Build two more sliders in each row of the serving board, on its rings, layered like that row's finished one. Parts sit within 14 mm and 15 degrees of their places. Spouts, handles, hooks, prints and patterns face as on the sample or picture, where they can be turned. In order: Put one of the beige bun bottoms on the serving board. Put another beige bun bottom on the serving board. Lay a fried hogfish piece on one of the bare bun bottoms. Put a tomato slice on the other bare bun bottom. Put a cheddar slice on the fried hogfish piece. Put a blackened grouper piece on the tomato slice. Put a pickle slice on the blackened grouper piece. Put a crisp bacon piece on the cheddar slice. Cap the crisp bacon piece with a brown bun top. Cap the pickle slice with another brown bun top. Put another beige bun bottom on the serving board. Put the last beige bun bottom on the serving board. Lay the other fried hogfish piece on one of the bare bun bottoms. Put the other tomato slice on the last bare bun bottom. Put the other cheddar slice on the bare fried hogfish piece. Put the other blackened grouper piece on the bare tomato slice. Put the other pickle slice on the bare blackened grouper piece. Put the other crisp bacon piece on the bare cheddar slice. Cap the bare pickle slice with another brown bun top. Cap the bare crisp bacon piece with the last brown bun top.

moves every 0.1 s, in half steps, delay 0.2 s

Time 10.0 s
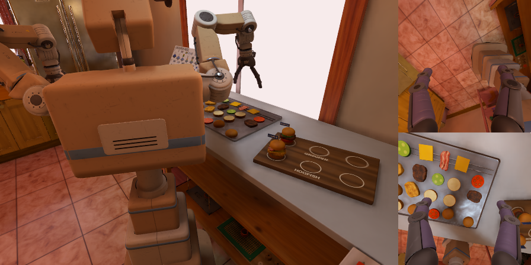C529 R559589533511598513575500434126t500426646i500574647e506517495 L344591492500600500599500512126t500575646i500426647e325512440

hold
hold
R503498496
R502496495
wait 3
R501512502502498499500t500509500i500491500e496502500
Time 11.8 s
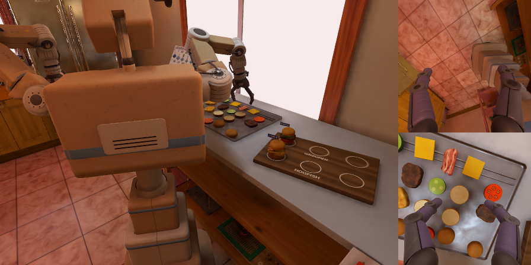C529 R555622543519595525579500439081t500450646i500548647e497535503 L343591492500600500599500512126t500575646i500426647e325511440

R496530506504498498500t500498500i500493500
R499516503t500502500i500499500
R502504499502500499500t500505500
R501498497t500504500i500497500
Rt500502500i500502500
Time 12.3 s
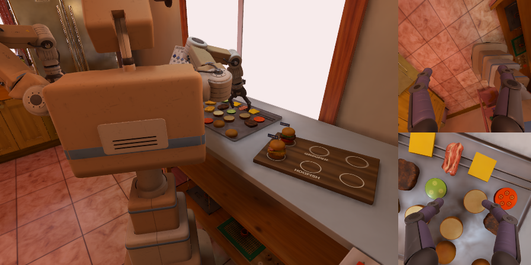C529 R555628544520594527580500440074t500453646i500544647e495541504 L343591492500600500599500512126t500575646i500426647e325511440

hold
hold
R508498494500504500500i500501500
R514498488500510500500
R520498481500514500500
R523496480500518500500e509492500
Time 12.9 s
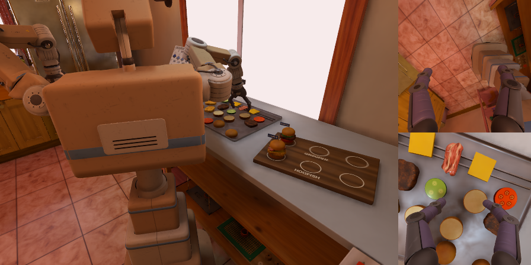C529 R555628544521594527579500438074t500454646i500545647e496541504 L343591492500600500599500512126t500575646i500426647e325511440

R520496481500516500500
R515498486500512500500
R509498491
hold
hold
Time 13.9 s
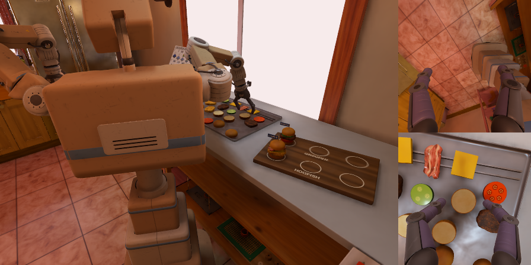C529 R560632540525594524570500428074t500454646i500545647e497542505 L343591492500600500599500512126t500575646i500426647e325512440

R501526497
R501516497
R501508497
hold
R499498498
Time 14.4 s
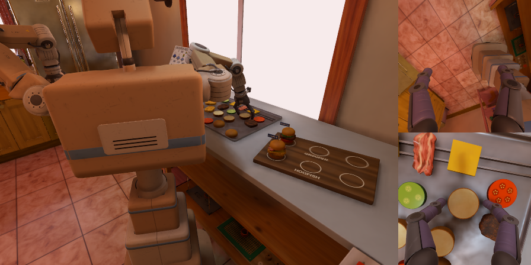C529 R560638540525594524569500428074t500454646i500545647e498547506 L343591492500600500599500512126t500575646i500426647e325512440

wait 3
Rt500505500i500495500
hold
hold
Rt500505500i500495500
Rt500505500i500495500
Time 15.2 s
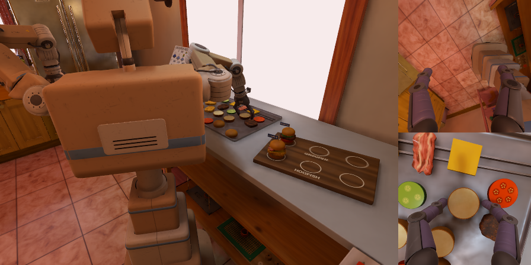C529 R560638540525594524570500428066t500459646i500541647e498547506 L343591492500600500599500512126t500575646i500426647e325512440

Rt500505500i500495500
Rt500505500i500495500
Rt500502500i500497500
Rt500503499i500494499
hold
R502490499t500504499i500493499
R501478497i500494500
R502458495i500495500
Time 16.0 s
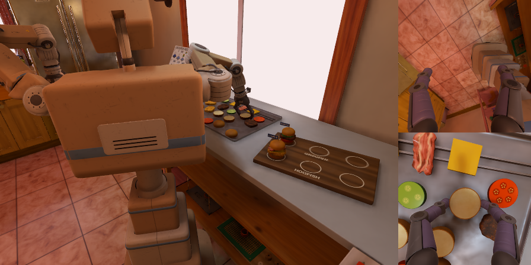C529 R560638540525594524570500428057t500464646i500537646e498547506 L343591492500600500599500512126t500575646i500426647e325512440

R506438490
R519430475500504500500
R538432450498508501500e519448488
R552446430498512501500
R558462420501514502500
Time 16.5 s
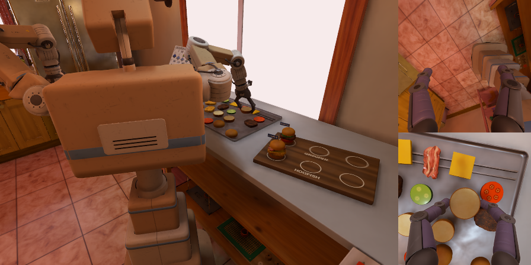C529 R563624536526594524568500427055t500465646i500536647e499536504 L343591492500600500599500512126t500575646i500426647e325512440

R560470414500516500500
R561474416498516501500t500504500i500495499
R561474416498516501500
R564472413500516500500e561470488
R562472413500516500500e563468482
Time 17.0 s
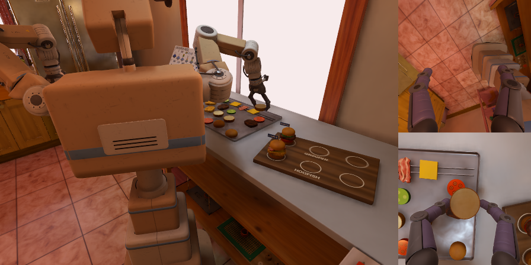C529 R579615514528594520558501418054t500465646i500536647e512528502 L343591492500600500599500512126t500575646i500426647e325512440

R562472413499516498500
R562470413499514498500
R560472414498514501500
R561478416498516501500
R562486413499516498500
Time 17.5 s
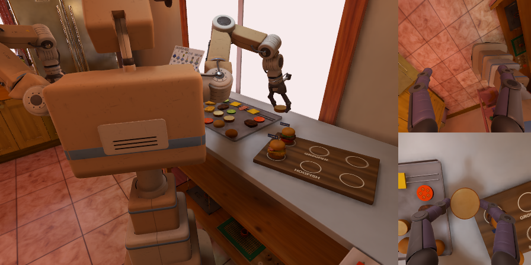C529 R597607489530594516544501410053t500466646i500535646e530520496 L344591492500600500599500512126t500575646i500426647e325512440

R562498413499516498500t500504499i500494499
R562512413500516500500
R561522416500516500500e577510457
R560526414499516498500
R558526415499514498500
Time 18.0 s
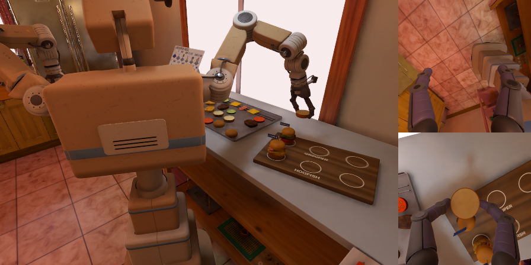C529 R615609466532594511530501405052t500467646i500535646e552520485 L344591492500600500599500512126t500575646i500426647e325512440

R558526415499514498500
R560528414499516498500
R560528414501516497500
R558526415502516499500
R559524417499514498500
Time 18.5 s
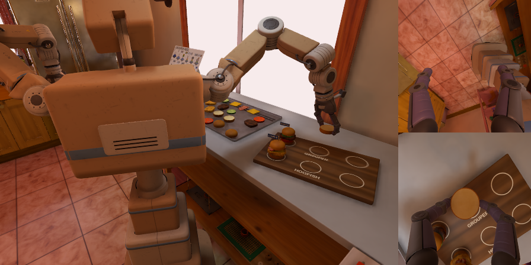C529 R630616445533594506518500402051t500467646i500534646e571528470 L344591492500600500599500512126t500575646i500426647e325512441

R557530421499514498500
R547534432501512497500
R533534450501510497500
R519532471
R509520487499502498500
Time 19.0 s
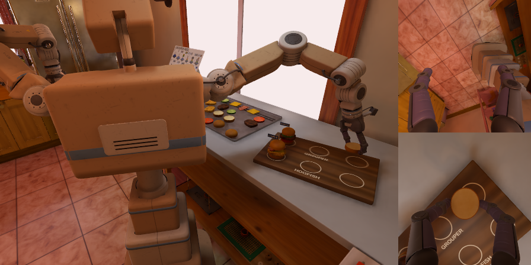C529 R644626425533594502506500400051t500467646i500534646e583540453 L344591492500600500599500512126t500575646i500426647e325512441

R504506494
R499498498
hold
hold
R499496498
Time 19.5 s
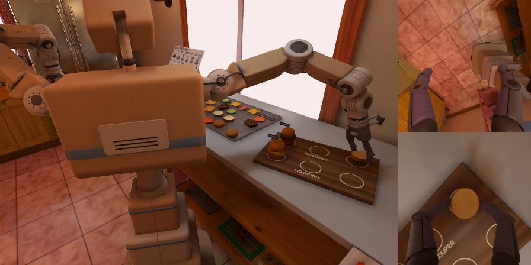C529 R646630422534594501504500400051t500467646i500534646e584543452 L344591492500600500599500512126t500575646i500426647e325512441

hold
R497494499
hold
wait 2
R498508496
R496520497
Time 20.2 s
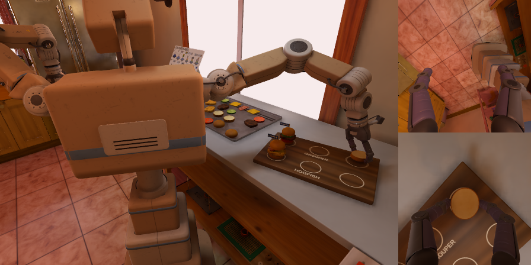C529 R646629423534594501504500400050t500467646i500534646e583542452 L344591492500600500599500512126t500575646i500426647e325512441

R498520496
R498512496
R499504498
hold
hold
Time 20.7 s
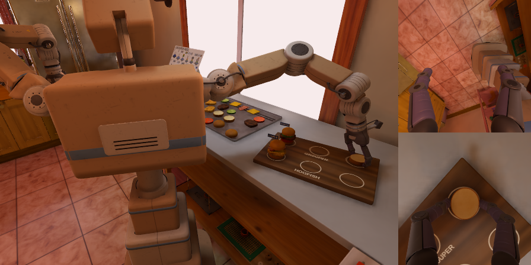C529 R646634422534594502504500400050t500467646i500534646e584544452 L344591492500600500599500512126t500575646i500426647e325512441

Rt500501500i500498500
R499496498t500499500i500500501
R499494498t500498500i500502500
R497490499t500496500i500504500
R497478499t500489500i500511500
R496464504500502500500i500509500
R490452529500504500500e483458524
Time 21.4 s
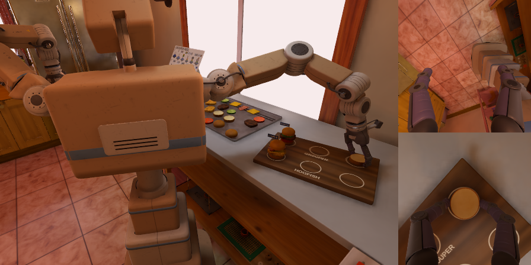C529 R646633423534594501504500400056t500464646i500537646e584543452 L344591492500600500599500512126t500575646i500426647e325512441

R483446555500504500500
R475460580502506499500
R467478596500508500500
R464490598501508502500
R460494600501508502500
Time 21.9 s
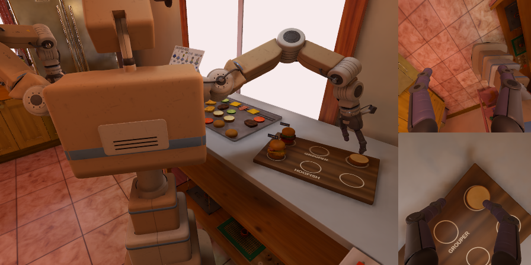C529 R642622437535594500500500400073t500455646i500544646e575532465 L344591492500600500599500512126t500575646i500426647e325512441

R455494598500510500500
R451494596500510500500
R450494596501508502500
R448494593501508502500e439486548
R445494592500510500500e435486545
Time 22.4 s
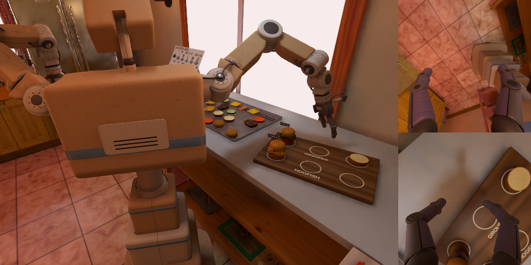C529 R631621464535594497491500400073t500455646i500544646e560527483 L344591492500600500599500512126t500575646i500426647e325512441

R442494587500508500500
R438494587501508502500
R433494587501508502500
R432496583500510500500
R430498579500510500500
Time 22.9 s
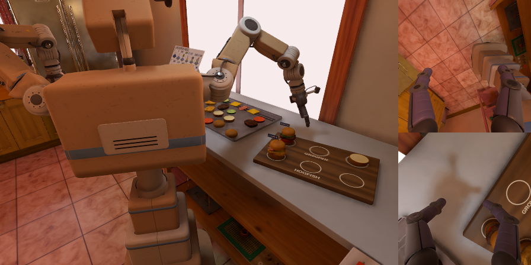C529 R613621491534594494483500402073t500455646i500544646e541525495 L344591492500600500599500512126t500575646i500426647e325511441

R427496578501508502500
R424498576501508502500e441496511
R422498572500508500500
R420498569500508500500
R417498566501508502500
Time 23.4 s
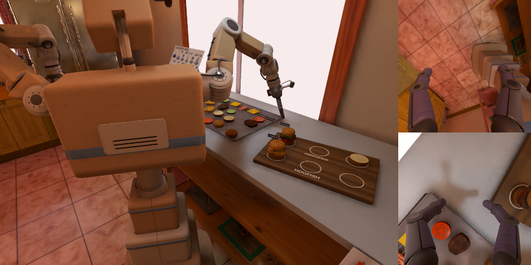C529 R593621513534594491474500403073t500455646i500544646e524525500 L344591492500600500599500512126t500575646i500426647e325512440

R416500564501508502500
R413500563500508500500
R413500559502508499500e449522510
R409500559501508502500e449528510
R407502555501508502500e458530510
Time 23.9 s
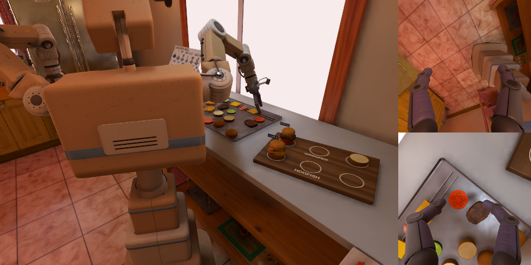C529 R572621529533594489468500405073t500455646i500544646e509527501 L344591492500600500599500512126t500575646i500426647e325512440

R409502550501508502500e466528508
R408502548501508502500e474524506
R407502546501508502500e483524506
R404504545501508502500e489532510
R409508541501508502500e497538513
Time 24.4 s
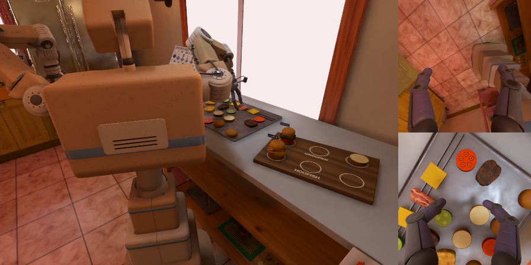C529 R544622545532594486460500408073t500455646i500544646e499534503 L343591492500600500599500512126t500575646i500426647e325511440

R417514535501508502500e508544516
R438520524
R464524513501504502500
R484516504
hold
